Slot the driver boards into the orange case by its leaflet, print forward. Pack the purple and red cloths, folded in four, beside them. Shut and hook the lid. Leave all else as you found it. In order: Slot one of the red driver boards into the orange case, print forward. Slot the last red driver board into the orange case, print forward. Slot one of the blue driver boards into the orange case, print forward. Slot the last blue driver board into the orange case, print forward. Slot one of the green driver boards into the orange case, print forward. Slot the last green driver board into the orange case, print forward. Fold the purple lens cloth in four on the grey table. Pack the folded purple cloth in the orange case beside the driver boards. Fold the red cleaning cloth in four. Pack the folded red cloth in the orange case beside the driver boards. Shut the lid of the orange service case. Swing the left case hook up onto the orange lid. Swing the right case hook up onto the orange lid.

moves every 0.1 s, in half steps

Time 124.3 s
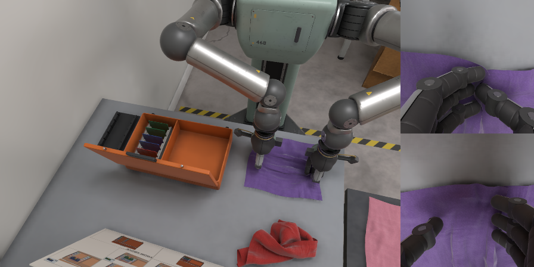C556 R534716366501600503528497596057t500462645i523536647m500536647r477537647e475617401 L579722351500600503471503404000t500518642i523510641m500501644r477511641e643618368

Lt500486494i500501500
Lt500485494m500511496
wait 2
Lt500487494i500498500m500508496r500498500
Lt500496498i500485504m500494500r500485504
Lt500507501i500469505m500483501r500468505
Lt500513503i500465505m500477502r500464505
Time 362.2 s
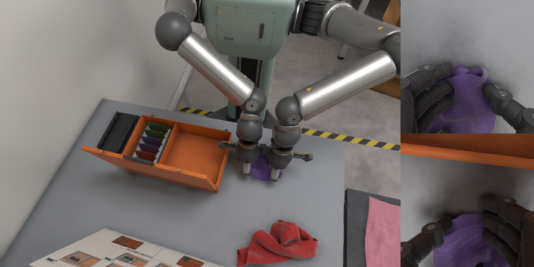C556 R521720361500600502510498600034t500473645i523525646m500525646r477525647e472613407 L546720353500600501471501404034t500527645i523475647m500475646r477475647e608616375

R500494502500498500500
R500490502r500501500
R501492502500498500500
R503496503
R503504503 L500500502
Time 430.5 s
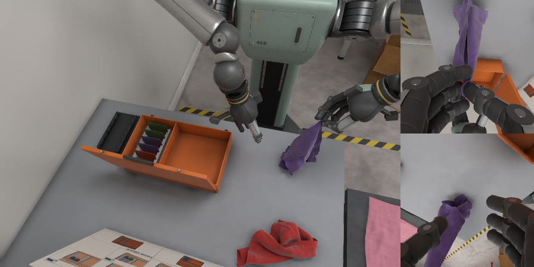C556 R524675365530595493468517593046t500468645i523531647m500531647r477531647e456588432 L571653355450585515472500404000t500505642i523496644m500489647r477497644e668603391

R504518501508526475500 L503472503499500496500
R506522501507526477500 L504470499
R510526502508526475500 L506470501
R516528502508526475500 L506470501499500498500
R518528500508524475500 L504470501499500496500
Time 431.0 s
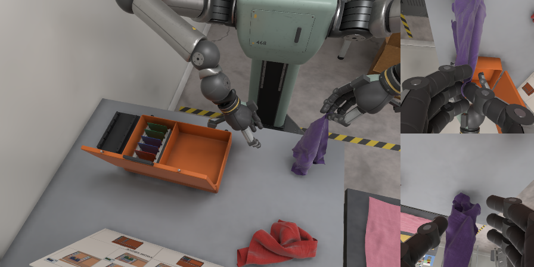C556 R527681365549587490495514599046t500468645i523531647m500531647r477531647e444600432 L572646354452586514472500404000t500505642i523496644m500489647r477497644e666599393

R522532501508526475500 L506470501
R525532500508526475500 L504472501499500498500
R527532500507524477500 L505474503499500498500
R529532499507522479500 L506474501499500498500
R527528498506520483500 L504478501
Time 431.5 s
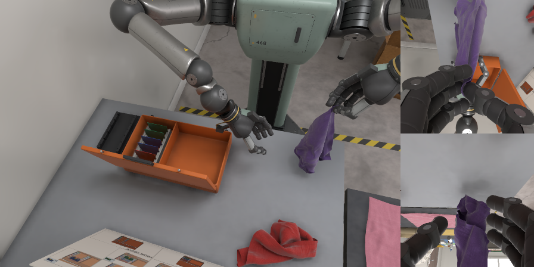C556 R534690364563576484520505598046t500468645i523531647m500531647r477531647e437615430 L574639354454588513472500404000t500505642i523496644m500489647r477497644e664594394

R523522499506516485500 L501482502500500498500
R515514499502510490500 L501488502
R508508502501506494500 L501492502
R505502503
R501500502
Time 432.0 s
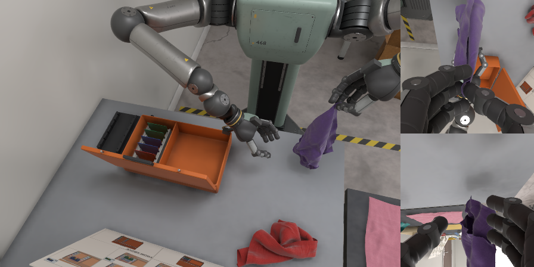C556 R538694363568571480529500596046t500468645i523531647m500531647r477531647e436620429 L575636354455588514472500404000t500505642i523496644m500489647r477497644e662592395

L500498502
hold
hold
hold
R501498502
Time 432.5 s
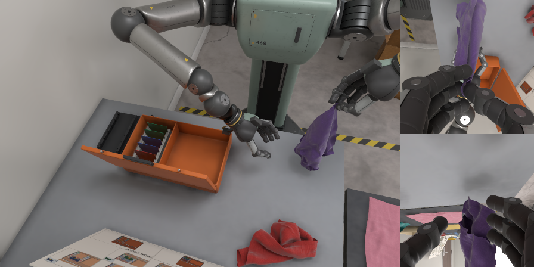C556 R538694363568571480528500596046t500468645i523531647m500531647r477531647e436620428 L575636354455588514472500404000t500505642i523496644m500489647r477497644e662592395

Re505494497
hold
hold
hold
hold
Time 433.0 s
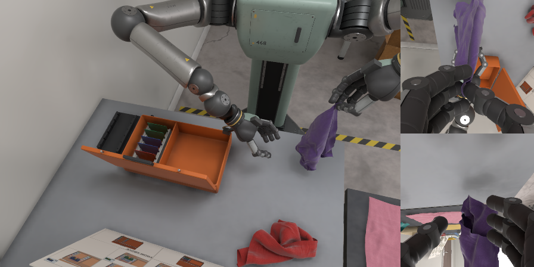C556 R539694363568571480528500596046t500468645i523531647m500531647r477531647e436619428 L575636354455588514472500404000t500505642i523496644m500489647r477497644e662592395

hold
hold
R505498505500504500500
R510496511500510500500
R517492516500516500500
R522490521498522500500
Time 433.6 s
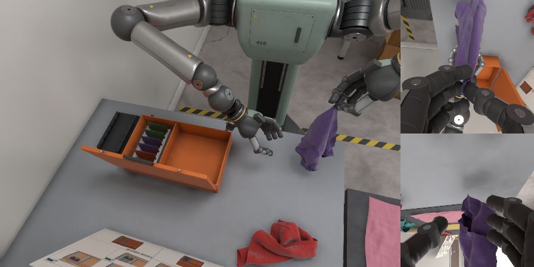C556 R541693365566571474537500593046t500468645i523531647m500531647r477531647e436619429 L575636354455588514472500404000t500505642i523496644m500489647r477497644e662592395

R525490526500526500500
R527490527500526498500
R529488525500526498500
R527490525500526500500
R529490527500526500500e529470480
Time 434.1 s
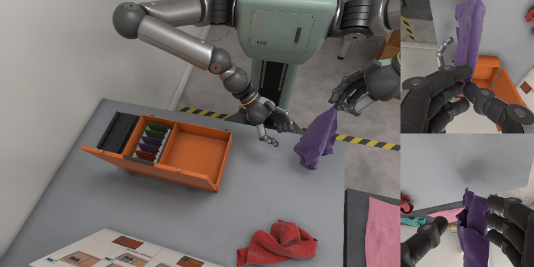C556 R548691372557571459559500581046t500468645i523531647m500531647r477531647e439616427 L575636354455588514472500404000t500505642i523496644m500489647r477497644e662592395

R529490527500526500500e538464476
R529490525500526500500e546462472
R526490522500524500500e550464472
R520492519500518500500e544470477
R513494513500510500500e530480486
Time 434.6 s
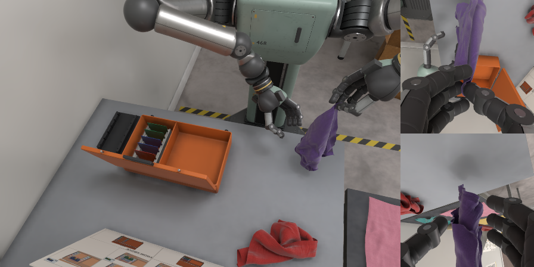C556 R554689377548571448574500568046t500468645i523531647m500531647r477531647e451606420 L575636354455588514472500404000t500505642i523496644m500489647r477497644e662592395

R506496508500506500500e514486493
hold
R497500503
hold
hold
hold
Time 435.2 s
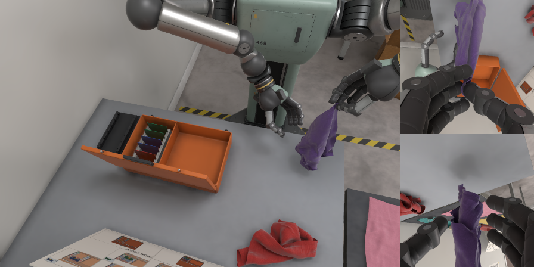C556 R555689377547571447575500566046t500468645i523531647m500531647r477531647e453604419 L575636354455588514472500404000t500505642i523496644m500489647r477497644e662592395

R493496503500498500500 L497498503
R487496503502496500500 L497498505498498500500
R475494502503492503500 L492498506498494500500
R463490502505488505500 L490498506500490500500
R452486501504486507500 L488498507500488500500
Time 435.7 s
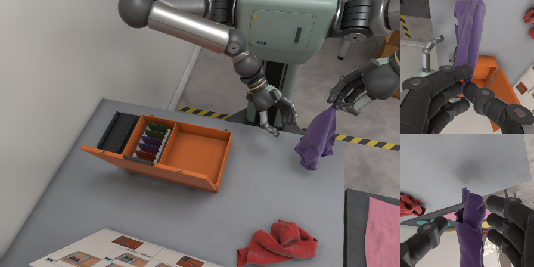C556 R548687377548574452570500571046t500468645i523531647m500531647r477531647e447606424 L573636354454588511477500403000t500505642i523496644m500489647r477497644e663593395

R445484499506484508500 L485498511500486500500
R441484497506482508500 L483498512500484500500
R442484495506480508500e466502548 L479500512500484500500
R446484496506480510500 L477500511500486498500
R448484494508482510500 L476500513500486498500e490490500
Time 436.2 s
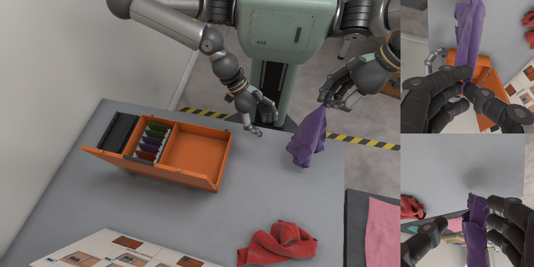C556 R533683376549580465557501582046t500468645i523531647m500531647r477531647e435607438 L568636357454589505490500400000t500505642i523496644m500489647r477497644e663594394

R450486493507484512500 L474500513500488498500
R453488491507484514500 L470500514500488498500
R457488490507484514500 L468502515500488498500
R458486488507486516500 L465502517499488498500
R458486488507486516500 L463504516499488498500
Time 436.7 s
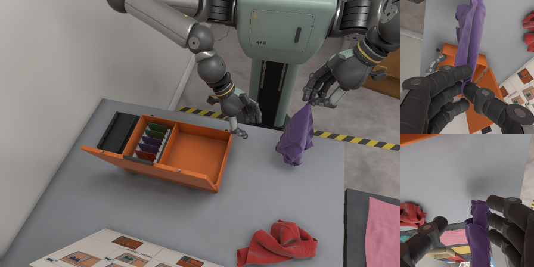C556 R521680373543588478544501590046t500468645i523531647m500531647r477531647e435604441 L559637360456590499502500400000t500505642i523496644m500489647r477497644e659591393

R460488489507486516500 L461504518500488500500
R462490487507486516500 L459504519500488500500
R462488485506486518500 L456504521500488498500
R464488486506486518500 L457506519500488498500
R469490485505486515500 L455506518500488498500e463484493
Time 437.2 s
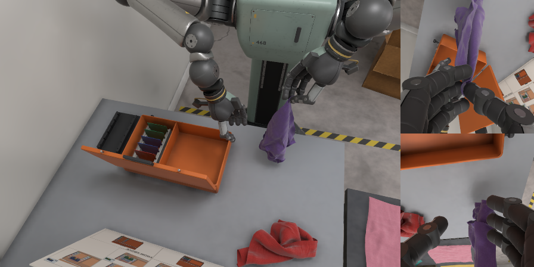C556 R510677369532594489531501595046t500468645i523531647m500531647r477531647e441597439 L547639364457590495514501401000t500505642i523496644m500489647r477497644e651588390

R475492486505488514500 L459506517500490500500
R478492489504492511500 L465504517498492500500
R487494493502494509500 L477502511498494500500
R494496499503496505500e518486492 L486500507500496500500
R498498500501498502500
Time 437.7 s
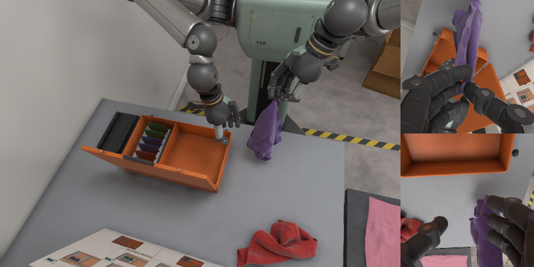C556 R506676367525597494525500597046t500468645i523531647m500531647r477531647e447593436 L540640366458591492520500402000t500505642i523496644m500489647r477497644e644585389

R500498500
L501498502
hold
hold
hold
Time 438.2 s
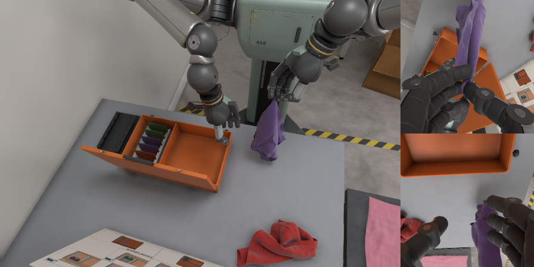C556 R506676367525597494525500597046t500468645i523531647m500531647r477531647e447593436 L540640366458591492520500402000t500505642i523496644m500489647r477497644e644585389

hold
L503498503
hold
hold
hold
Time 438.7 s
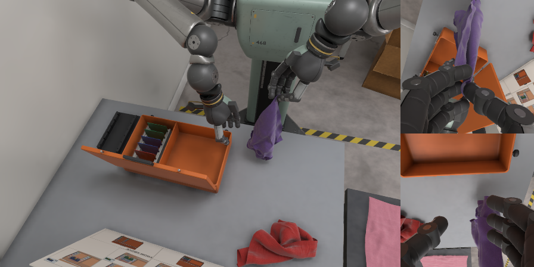C556 R506676367525597494525500597046t500468645i523531647m500531647r477531647e447593436 L541640367458590492520500402000t500505642i523496644m500489647r477497644e644585389

L500500502
hold
hold
hold
hold
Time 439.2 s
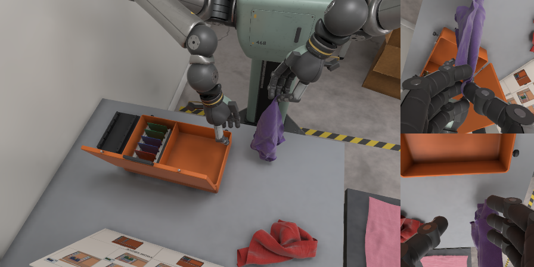C556 R506676367525597494525500597046t500468645i523531647m500531647r477531647e447593436 L540640366458590492520500402000t500505642i523496644m500489647r477497644e644585389

hold
hold
hold
hold
L501500502
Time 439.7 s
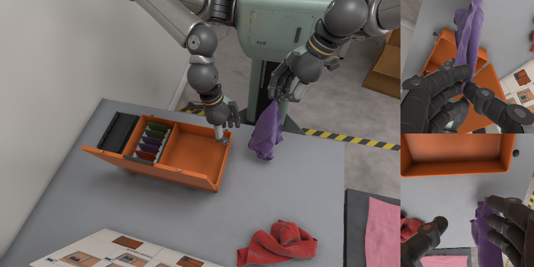C556 R506676367525597494525500597046t500468645i523531647m500531647r477531647e447593436 L540640366458591492520500402000t500505642i523496644m500489647r477497644e644585389

R504500501 L504504501
R506500499 L508508500
R511500498500500502500 L513514499
R513498499 L515520497
R515500499501500504500 L519524496
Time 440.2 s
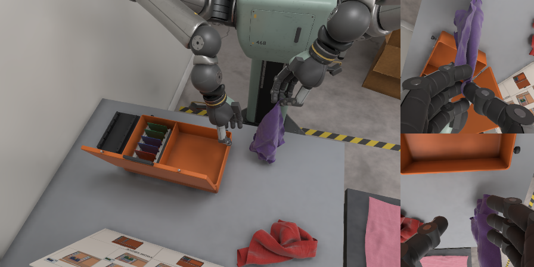C556 R508676366524597494525500597046t500468645i523531647m500531647r477531647e449592434 L543644366458591492520500402000t500505642i523496644m500489647r477497644e646587388

R517500498 L521528497
R521502497501500504500 L526532496
R522502495501500504500 L530536493
R522504495501500504500 L533538491
R522504495501500504500 L535536492e527520500
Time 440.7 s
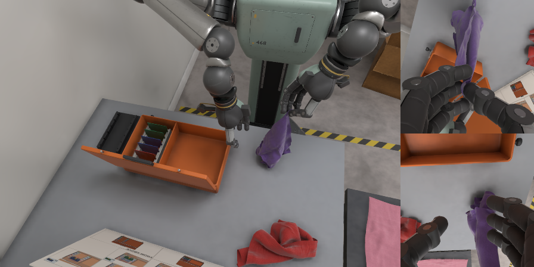C556 R513677364520598495525500597046t500468645i523531647m500531647r477531647e454591430 L551654363458590492520500402000t500505642i523496644m500489647r477497644e653594386

R521504497 L535536492
R521504497501500504500 L535536492
R521506497 L535536492
R521506497501502504500 L537534490
R521506497501502504500 L537534490
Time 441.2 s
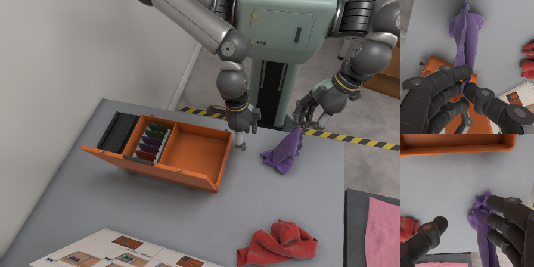C556 R519679363516599496526500597046t500468645i523531647m500531647r477531647e460591425 L561664360458590492520500402000t500505642i523496644m500489647r477497644e662601387

R521506499 L535532490
R519508498501500504500 L535534490
R519508498 L535534492
R521508499501500504500 L535534492e524522510
R519508498 L535534490
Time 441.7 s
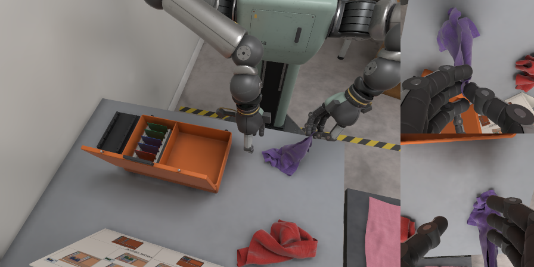C556 R525682362512599497526500597046t500468645i523531647m500531647r477531647e466591421 L570674357458590492520500402000t500505642i523496644m500489647r477497644e670608389

R519510498501502504500 L535534490
R519510498501502504500 L533536491
R520512501501500504500 L533536491
R518512500 L533536491
R518512500499500504500 L533536491
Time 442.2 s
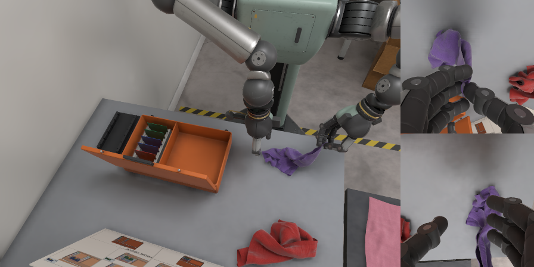C556 R530685361509600498527500596046t500468645i523531647m500531647r477531647e473592417 L580684354458590492520500402000t500505642i523496644m500489647r477497644e677616391

R518512500501502504500e530500486 L530536493
R518512500501502504500 L531536491
R518512500501500504500 L533536491
R518514500 L533538491
R518514500501500504500 L530538493
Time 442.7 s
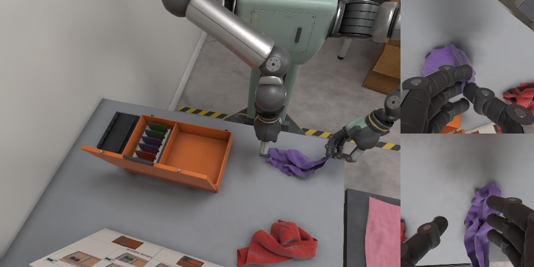C556 R535689360505600499527500596046t500468645i523531647m500531647r477531647e480593413 L589695351458591492520501402000t500505642i523496644m500489647r477497644e682624395

R516514502 L528538492
R516516504501502504500 L528536492
R514514501 L528532492
R514512501500500502500 L524528493
R512510503500500502500 L517524496
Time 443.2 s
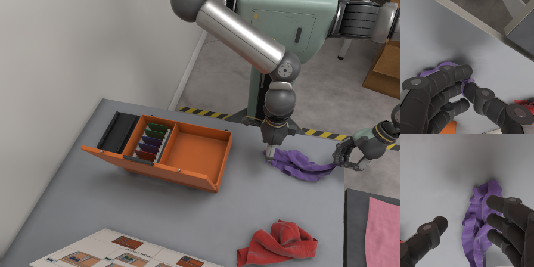C556 R540693360502600500528500596046t500468645i523531647m500531647r477531647e485595410 L597704349458591492520500402000t500505642i523496644m500489647r477497644e686631398

R507508504 L515520497
R505506503500500502500 L513514499
R504504501 L508508500
R501502502 L504504501
hold
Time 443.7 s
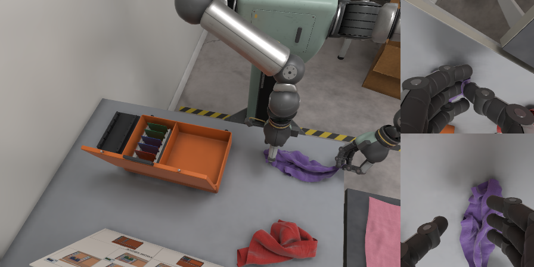C556 R541695360500600500528500596046t500468645i523531647m500531647r477531647e488595409 L599707348458591492520500402000t500505642i523496644m500489647r477497644e687633399

hold
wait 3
L498498501
hold
hold
hold
